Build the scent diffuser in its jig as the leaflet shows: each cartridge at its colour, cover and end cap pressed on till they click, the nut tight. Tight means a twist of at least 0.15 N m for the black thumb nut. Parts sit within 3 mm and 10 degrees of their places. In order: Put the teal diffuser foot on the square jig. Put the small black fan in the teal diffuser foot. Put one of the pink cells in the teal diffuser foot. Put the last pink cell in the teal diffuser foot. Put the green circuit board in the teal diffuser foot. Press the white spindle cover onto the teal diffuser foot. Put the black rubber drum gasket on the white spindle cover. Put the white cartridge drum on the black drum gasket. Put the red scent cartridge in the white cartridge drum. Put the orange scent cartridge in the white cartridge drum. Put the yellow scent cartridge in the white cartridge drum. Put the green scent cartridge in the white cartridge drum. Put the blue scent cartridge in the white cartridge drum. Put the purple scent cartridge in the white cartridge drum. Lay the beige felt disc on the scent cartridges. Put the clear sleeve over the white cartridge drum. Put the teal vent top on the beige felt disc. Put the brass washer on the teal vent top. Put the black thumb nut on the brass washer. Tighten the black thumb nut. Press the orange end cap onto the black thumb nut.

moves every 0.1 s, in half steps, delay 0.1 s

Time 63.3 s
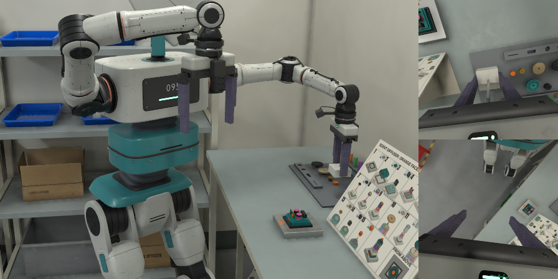C519 R500593544500600500577500563128e427539536 L607662639501600501487500599057e574586706

L417482398
L417486398500498502500
L419486398
L419484398498498502500e520482414
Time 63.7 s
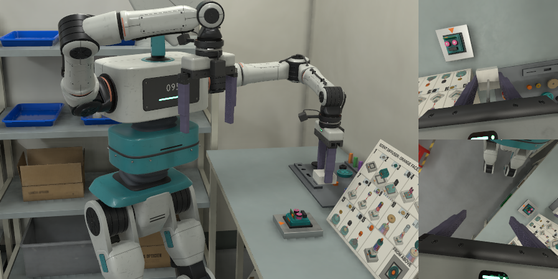C519 R500593544500600500577500563128e427539536 L590658616500600501485499599057e580583690

L419486400e513476407
L422494405
L431508414498498502500
L450536439498498502500
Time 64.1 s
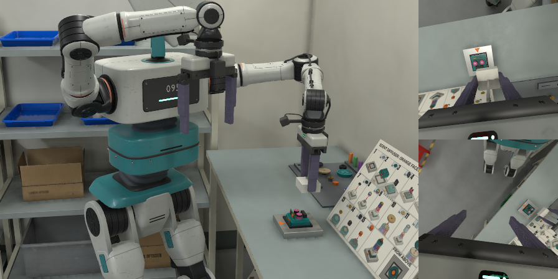C519 R500593544500600500577500563128e427539536 L573657595500600500484500599057e582579669

L472562468
L490558486
L499540496
L500518500
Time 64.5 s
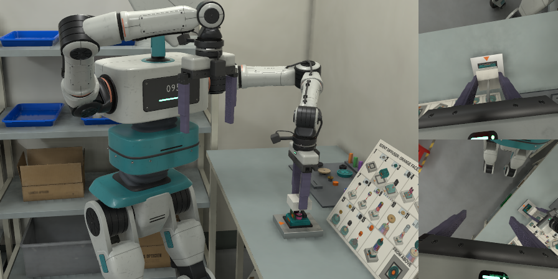C519 R500593544500600500577500563128e427539536 L569668591500600500484500599057e582584663

hold
hold
L502500500
hold
hold
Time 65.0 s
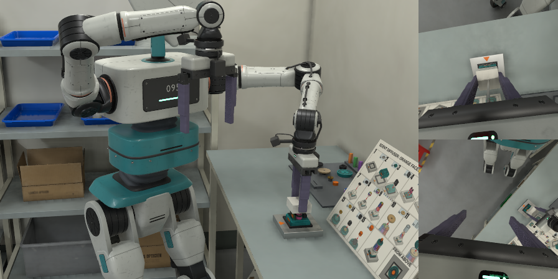C519 R500593544500600500577500563128e427539536 L569669591500600500484500599057e582584663

hold
L500510500
L500522502
L500528502
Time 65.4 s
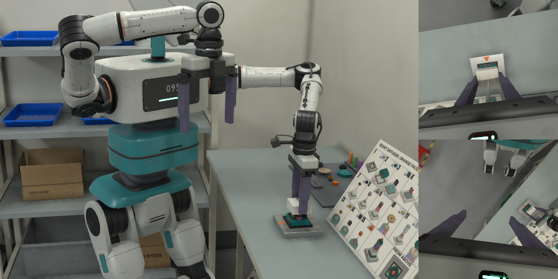C519 R500593544500600500577500563128e427539536 L569671591500600500484500599057e582585663

L500526500e499504492
L500522500
L500516500
L500508500
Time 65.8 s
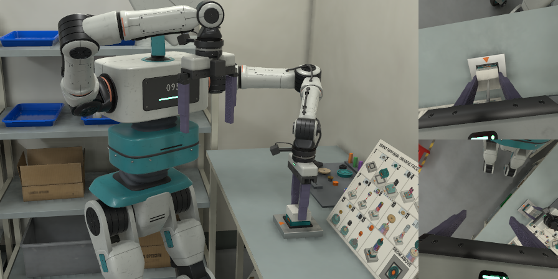C519 R500593544500600500577500563128e427539536 L569676591500600500484500599057e582586662

hold
L500504500500500500500
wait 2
L500510500
L500516500
L500522500
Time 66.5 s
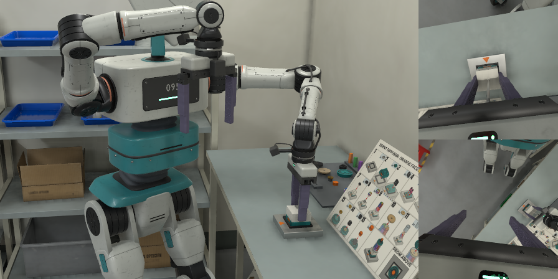C519 R500593544500600500577500563128e427539536 L569676591500600500484500599057e582587661

L500526500
L500528500
L500526500
hold
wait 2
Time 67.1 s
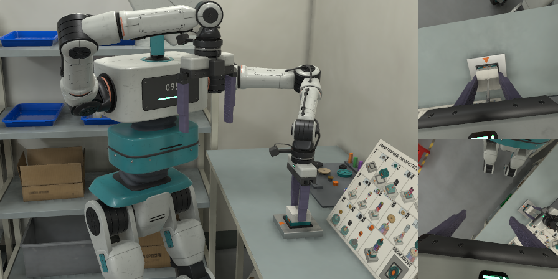C519 R500593544500600500577500563128e427539536 L569676591501600500484500599057e582587661

L500518500
L500510500
L500502500
L500494500
L500492500
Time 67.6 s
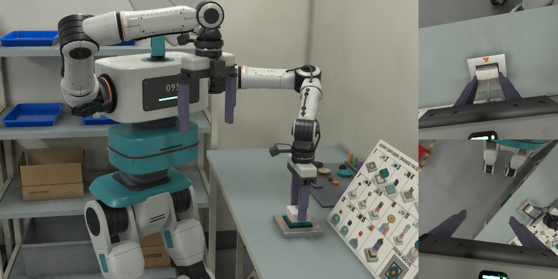C519 R500594544500600500578500563128e427539536 L569676591500600500484500599057e582587662

hold
hold
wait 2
L500504500
L500508500
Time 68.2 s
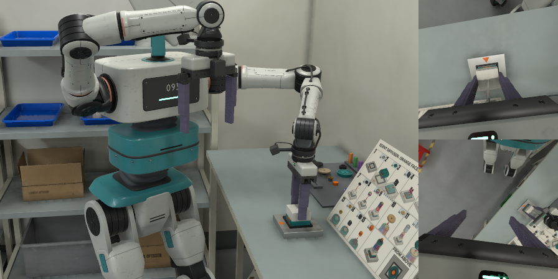C519 R500593544500600500577500563128e427539536 L569675591500600500484500599057e582587662

hold
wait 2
L500502500500500500510
L500502500500500500506
hold
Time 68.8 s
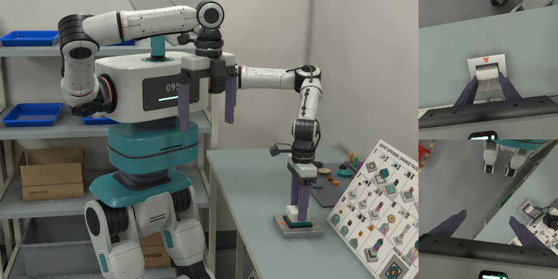C519 R500593544500600500577500563128e427539536 L569676591500600500484500599057e582587662

hold
hold
hold
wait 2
L500484500
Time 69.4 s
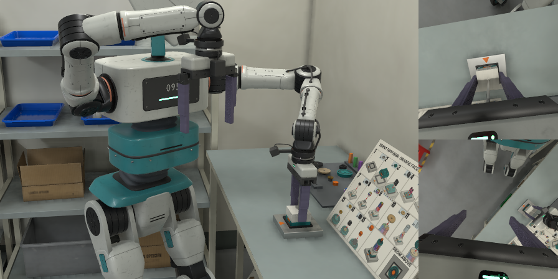C519 R500593544500600500577500563128e427539536 L569676591500600500484500599063e582587662

L500462500
L500428498
L500400500e498456512
L500382500e496448512
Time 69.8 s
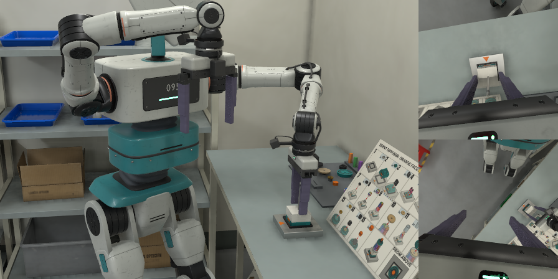C519 R500593544500600500577500563128e427539536 L569665591500600499484501599063e582581664

L501380504e495454509
L505396519e495462522
L513422540502500500495
L524464572
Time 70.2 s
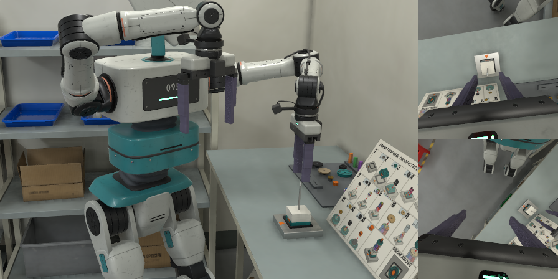C519 R500594544500600500578500563128e427539536 L570643592500600499484501599063e581574667

L533500597
L539520612
L538526616
L538528618
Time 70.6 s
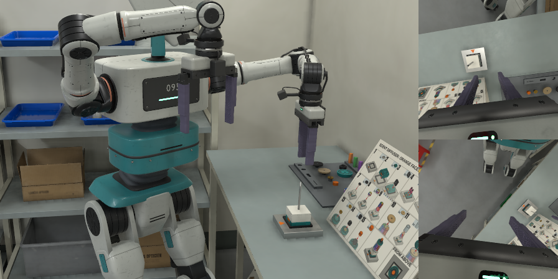C519 R500593544500600500577500563128e427539536 L577640616500600499484501599058e578579694

L540528619
L540528619
L538528618
L538528618
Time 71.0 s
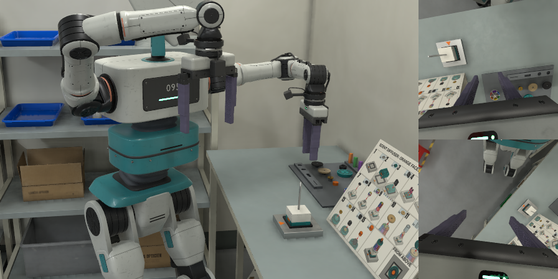C519 R500593544500600500577500563128e427539536 L584646639500600499484501599058e570586713

L540526619e434538572
L540526619e433538563
L538528616e434532554
L538528618e440526542
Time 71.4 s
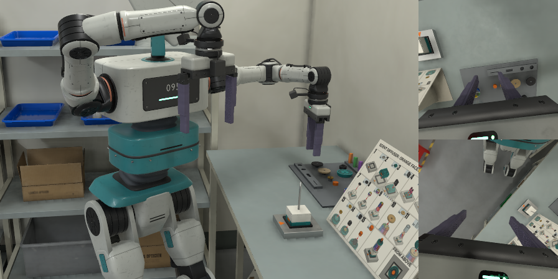C519 R500593544500600500577500563128e427539536 L593652665500600499484501599058e555595730

L540526619
L542526619
L540530617
L538538608e474510513
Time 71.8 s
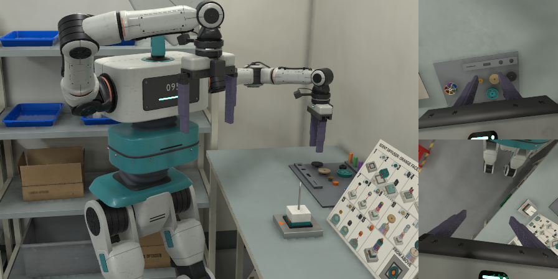C519 R500593544500600500577500563128e427539536 L601658692500600500484500599058e542599738

L533548597e481514507
L525562566
L515570534
L509558511
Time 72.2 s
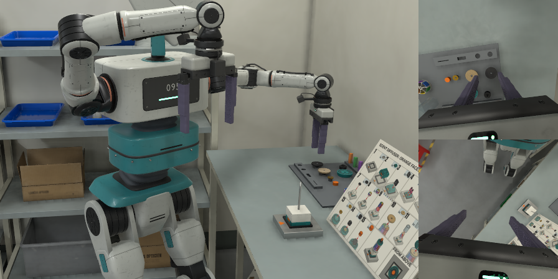C519 R500593544500600500577500563128e427539536 L607669713499600500484500599058e537601740

L504538503
L500518500
hold
L500500498
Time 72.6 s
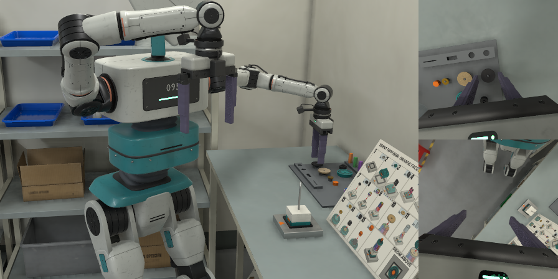C519 R500593544500600500577500563128e427539536 L608678714500600500484500599058e538601739

hold
hold
hold
L502508500
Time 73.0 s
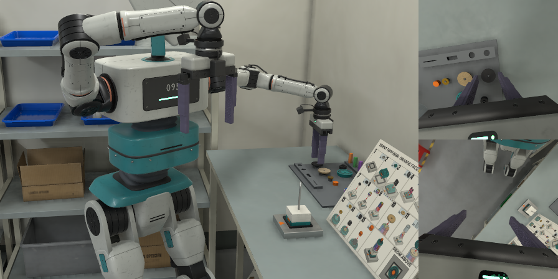C519 R500593544500600500577500563128e427539536 L608678714500600500484500599058e538601739

L502516500
L502518498
L500516498
L500510500
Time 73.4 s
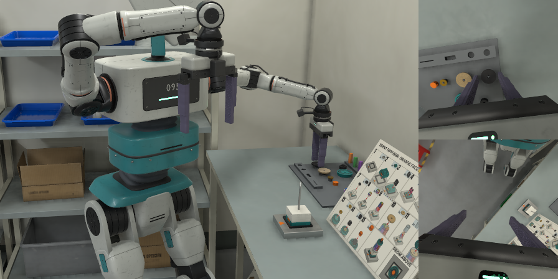C519 R500593544500600500577500563128e427539536 L608682714500600500484500599058e539601739

hold
hold
L500500500500500500476
hold
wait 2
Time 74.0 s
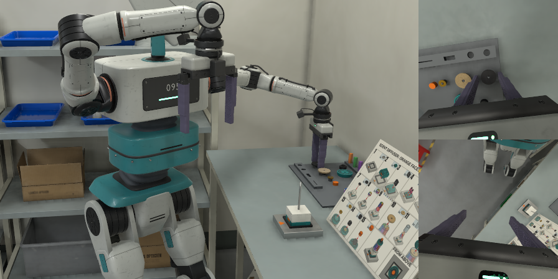C519 R500593544500600500577500563128e427539536 L609682714500600500484500599050e539601739

hold
hold
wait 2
L500482500e496506501
L498462498
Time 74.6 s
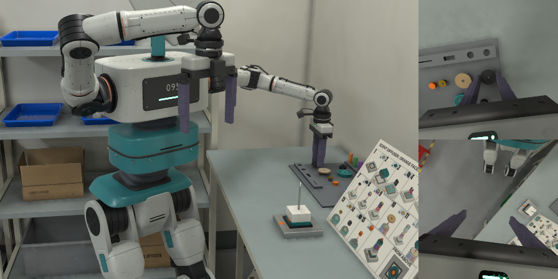C519 R500593544500600500577500563128e427539536 L608682714500600500484500599045e539601739

L494436483
L487418464
L475426430e511494495
L467446401e522498489
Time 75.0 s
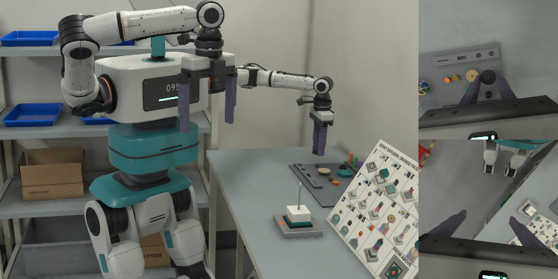C519 R500593544500600500577500563128e427539536 L606665705501600500484500599045e538600739

L463458386e532490484
L460466381e541490477
L460468379498500502500
L460468379
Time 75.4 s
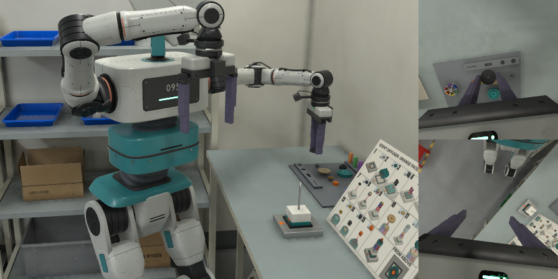C519 R500593544500600500577500563128e427539536 L598657680501600501484499599045e547598735

L458468379
L458466379
L460466379
L460468379
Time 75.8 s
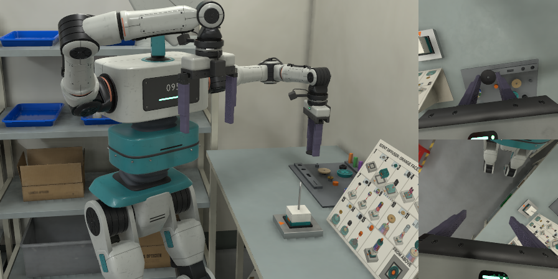C519 R500593544500600500577500563128e427539536 L589649653501600501484499599045e562591723

L460468379
L460466381
L460466381e548450398
L462468382
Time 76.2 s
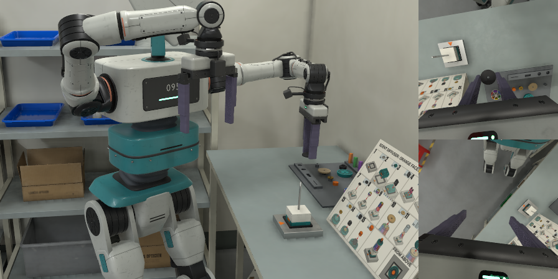C519 R500594544500600500577500563128e427539536 L580642627500600501484499599045e576581701

L462466382
L460470383
L465480390
L469496403
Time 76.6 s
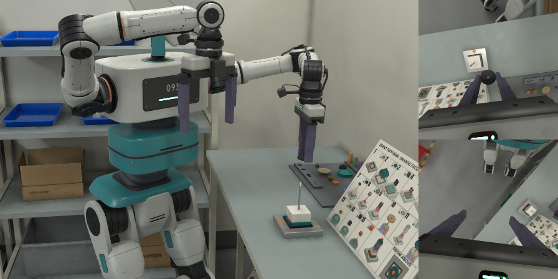C519 R500593544500600500577500563128e427539536 L572636601500600501484499599045e581572675

L477528432
L487554462e501510466
L496554485
L500538498
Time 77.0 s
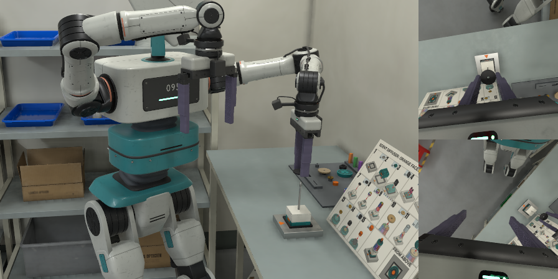C519 R500593544500600500577500563128e427539536 L569644591500600500484500599045e581573665

L502520500
hold
hold
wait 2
L500506502
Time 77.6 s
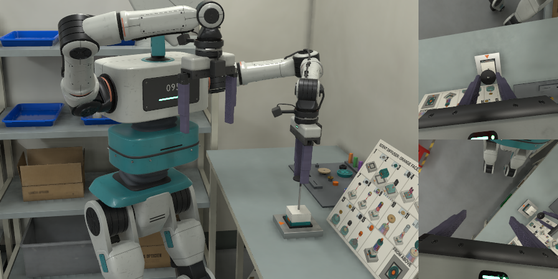C519 R500593544500600500577500563128e427539536 L569647591500600500484500599045e581574665

L500514502
L500516500
L500514500
L500508500
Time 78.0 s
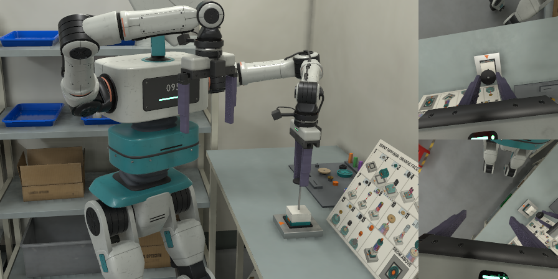C519 R500593544500600500577500563128e427539536 L569650591500600500484500599045e581576665

hold
hold
L500516500
L500536500
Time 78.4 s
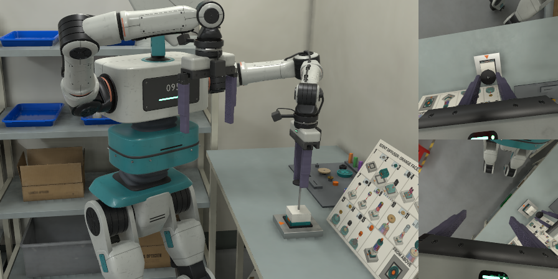C519 R500593544500600500577500563128e427539536 L569651591500600500484500599045e581576665

L500556500
L500572500
L500568500e501520492
L500554500
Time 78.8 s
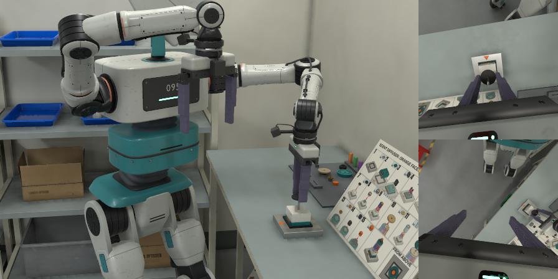C519 R500594544500600500577500563128e427539536 L569664591500600500484500599045e582581664

L500536498
L500526500
hold
hold
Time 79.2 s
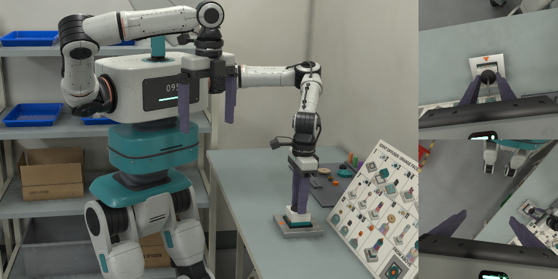C519 R500593544500600500577500563128e427539536 L569671591500600500484500599045e582584662

hold
L500502500500500500510
L500502500500500500506
hold
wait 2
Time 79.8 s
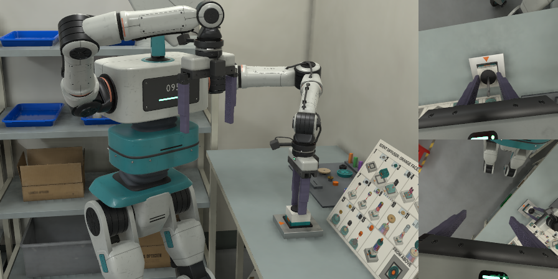C519 R500593544500600500577500563128e427539536 L569671591500600500484500599051e582584662

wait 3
L500484500
L500460500
L500424500
L500396500
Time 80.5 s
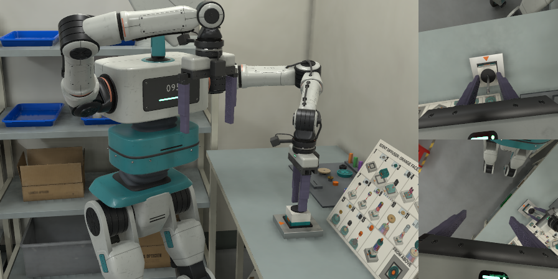C519 R500594544500600500577500563128e427539536 L569665591500600500484500599051e582581664

L504382503e494450511
L511388510502502500513
L530420528502506500500
L552462550502510500500
